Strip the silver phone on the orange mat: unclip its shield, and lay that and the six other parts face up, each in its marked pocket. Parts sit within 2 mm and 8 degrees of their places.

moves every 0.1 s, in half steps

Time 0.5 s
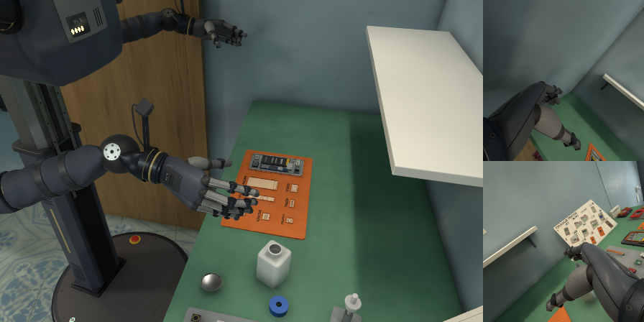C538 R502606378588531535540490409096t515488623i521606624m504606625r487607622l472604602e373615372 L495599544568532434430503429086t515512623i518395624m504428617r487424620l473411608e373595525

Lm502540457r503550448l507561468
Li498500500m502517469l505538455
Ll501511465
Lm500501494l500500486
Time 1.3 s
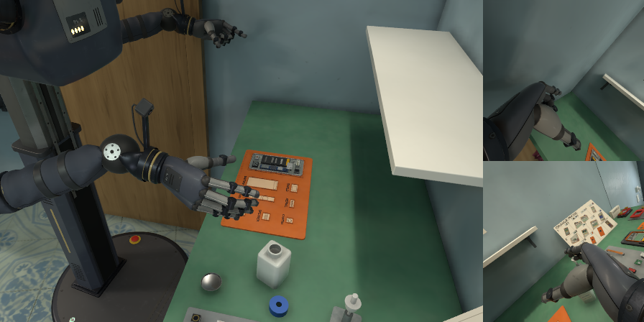C538 R502606378588531535540490409094t540502625i522611622m504612625r487609621l472604602e373615372 L495599544568532434430503429072t515512623i515394624m506456575r490460566l479461560e373595525

Rt550581467i505530479m500538483r497528485l494509493
Rt509587453i504527478m500535479r496531480l490516486
Rt485560464i503516485r496521484l491516485
Rt480530482i501505495l494508492
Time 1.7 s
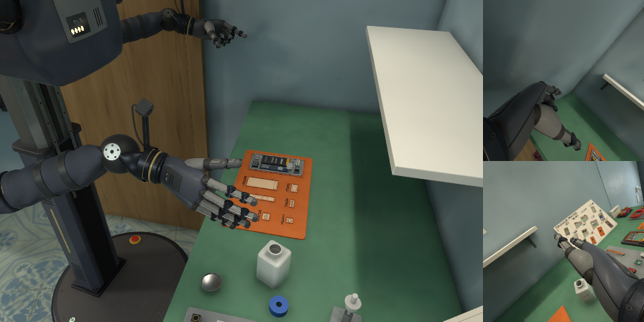C538 R502606378588531535540490409034t566596578i526640601m504651604r483642601l462619590e373615372 L495599544568532434430503429072t515512623i515394624m506456575r490460566l479461560e373595525

Rt489509496i501503497m501500500
Rt495497506i501491508m501474517r501488510l499499501
Rt490489513i503485512m501417516r504440521l503474514
Rt483483515i503478516m501395475r507402493l512433505
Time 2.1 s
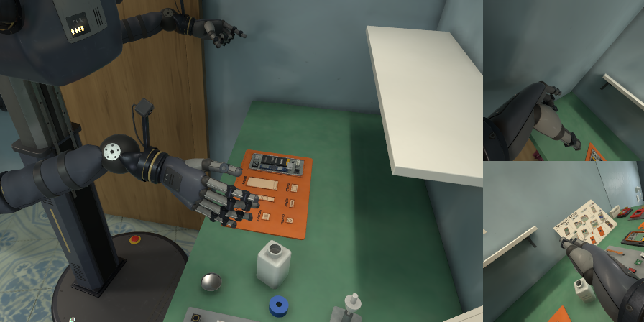C538 R502606378588531535540490409013t556596584i528633608m505616623r484622615l462612596e373615372 L495599544568532434430503429072t515512623i515394624m506456575r490460566l479461560e373595525

Rt476483511i502483511m501424445r506415450l516423471
Rt482490506m501472448r505458440l510451450
Rt491495502i499490504m500497476l506487462
Rt499497500i499493503m500500492l503501485
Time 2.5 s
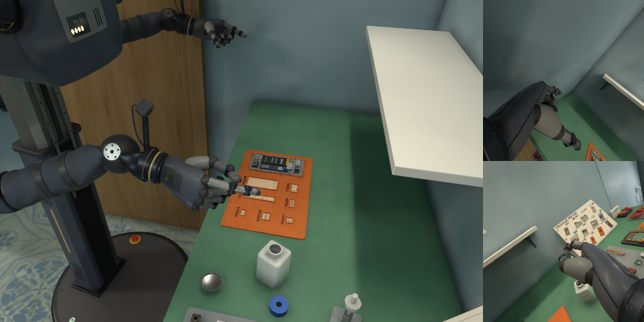C538 R502606378588531535540490409000t533580595i529612620m505540566r490537561l477537558e373615372 L495599544568532434430503429072t515512623i515394624m506456575r490460566l479461560e373595525

Rt501497501m500500497r500501497l501501495
Rt500498500 B500500495
Rt500499500 B500500481
Rt499500499 L501500498 B500500463
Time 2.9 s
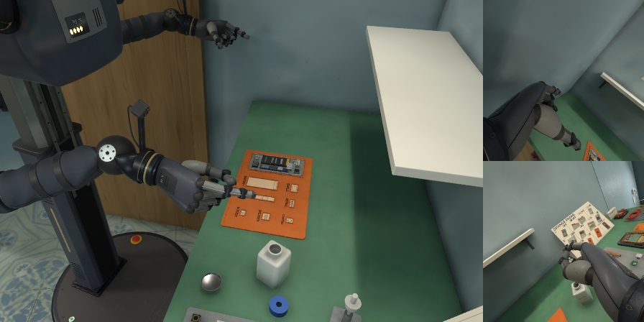C538 R499606374590531532536490407000t533578595i529610621m506540564r490538559l478538554e371615372 L498599540565532431427503432072t515512623i515394624m506456575r490460566l479461560e375595525

R499500497 B500500448
B500500439
R497500497 L501498498 B500500437
R498500499 B500500441
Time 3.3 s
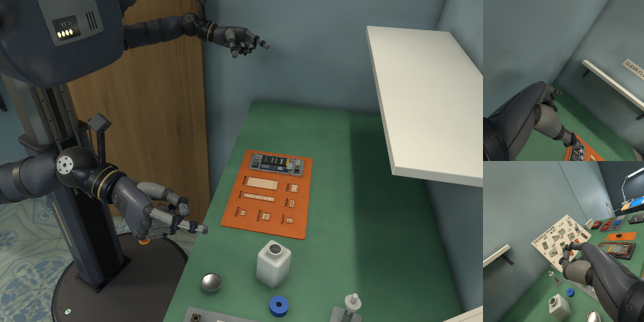C538 R482606355594531515519490402000t532578594i529610621m506540564r490538559l478538554e356615377 L512599519552532421416503446072t515512623i515394624m506456575r490460566l479461560e387595527

L500500500 B500500451
B500500465
R502500501 L499500502 B500500483
hold
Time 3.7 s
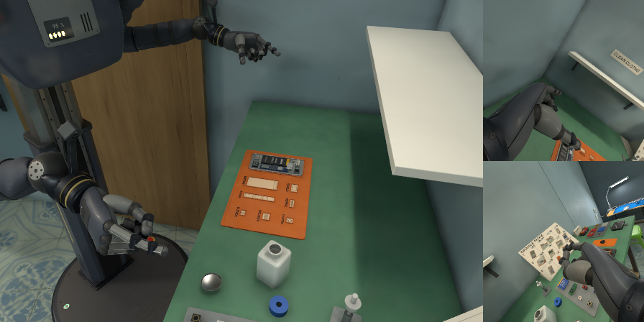C538 R472606348595531506510490401000t532578594i529610621m506540564r490538559l478538554e348615381 L517599508544532416411503454072t515512623i515394624m506456575r490460566l479461560e395595527

R503500503 L499500504
hold
hold
L500500500
hold
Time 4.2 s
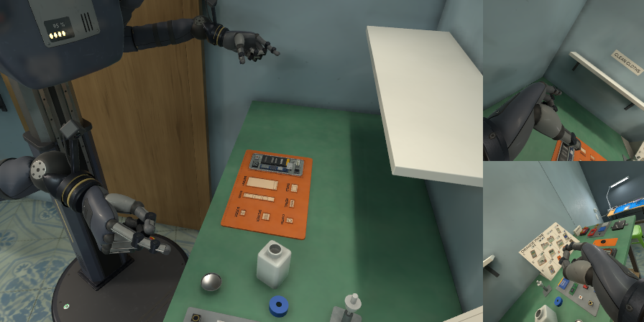C538 R473606348595531507510490401000t532578594i529610621m506540564r490538559l478538554e348615382 L517599509545532416411503454072t515512623i515394624m506456575r490460566l479461560e395595527

hold
R500502500 L500502500
R500510500e500510500 L500510500e500510500
R500524500e500524500 L500524500e500524500
R500538500e500536500 L500536500e500536500
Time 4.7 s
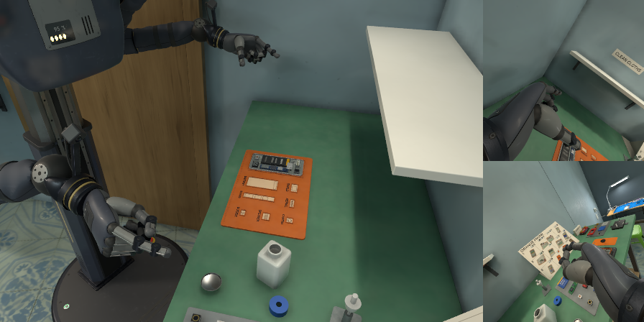C538 R473609348595531507510490401000t532578594i529610621m506540564r490538559l478538554e348617382 L517602509545532416411503454072t515512623i515394624m506456575r490460566l479461560e395598527

R500548500e500542504 L500546500e500542496
R500550500e500542506 L500550500e500544496
R500542500e499542502 L500544500e501542498
R500540500e499542502 L500542500e500542500
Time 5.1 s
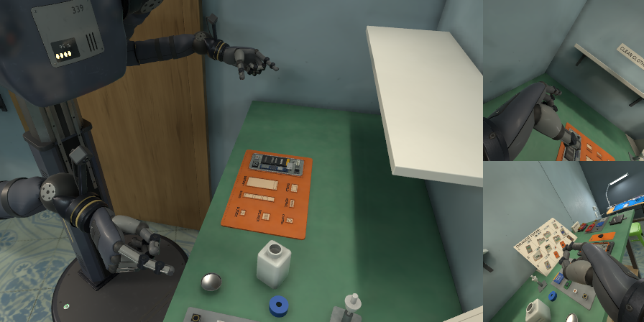C538 R473619348595531507510490401000t532578594i529610621m506540564r490538559l478538554e348626383 L517612509545532416411503454072t515512623i515394624m506456575r490460566l479461560e395607527

R500540500e500542500 L500540500e500540500
R500538500e501540498 L500538500e499540502
R500538500e499540497 L500538500e499540502
R500540500e500540500 L500540500e500540500
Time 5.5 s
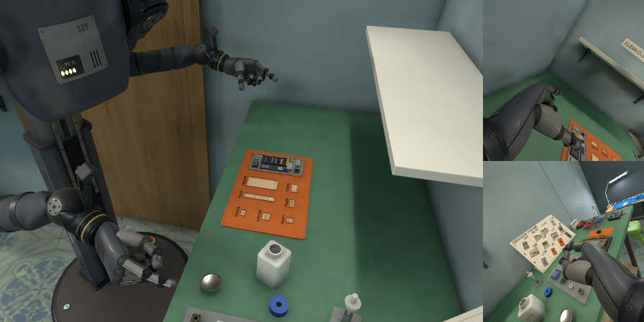C538 R473628348595531507510490401000t532578594i529610621m506540564r490538559l478538554e348636382 L517621509545532416411503454072t515512623i515394624m506456575r490460566l479461560e395616527

R500540500e500540500 L500540500e500540500
R500536500e501540498 L500536500e499538502
R500526500e501538492 L500526500e500534506
Re501520492
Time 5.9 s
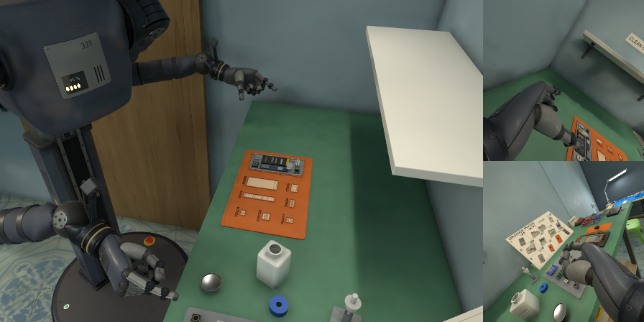C538 R473636348595531507510490401000t532578594i529610621m506540564r490538559l478538554e348644382 L517629509545532416411503454072t515512623i515394624m506456575r490460566l479461560e395625527

hold
hold
hold
L500502500
Lt500497501i500503501
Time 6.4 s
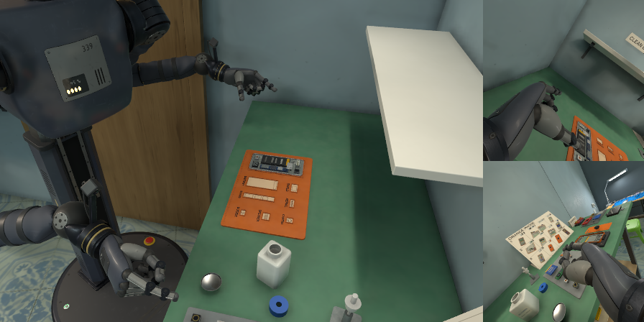C538 R473636348595531507510490401000t532578594i529610621m506540564r490538559l478538554e348645381 L517629509545532416411503454072t515512623i515394624m506456575r490460566l479461560e395625528

R499502504497496501500 L500502500502502501500t500489502i500511502
R500502506493492502500 L501502498t500489501i500511501
R498502510485484500500 L502502494506506500500t500488500i500513497
R499502514478476500500 L503502493511508500500t500491496i500511491
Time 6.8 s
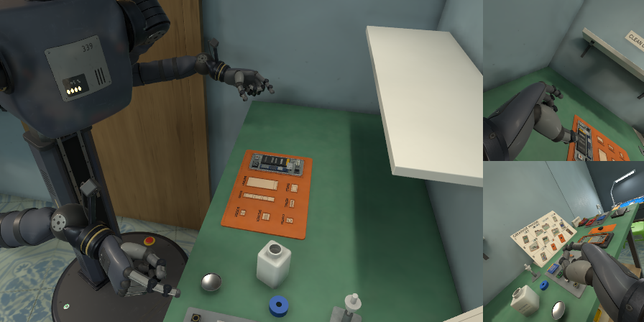C538 R473636350594532511517484403000t532578594i529610621m506540564r490538559l478538554e346643378 L517630508543534416410504456053t515500625i515408625m506456575r490460566l479461560e396625529

R500500522476472501500 L506502491512510503500t500490491i501514483
R503494525476472501500 L506504490512510503500t501488483i501511486
R508492533476472501500 L507506488513508501500i501510492
R512490541476472501500 L508506486513508501500t501489491i501510498
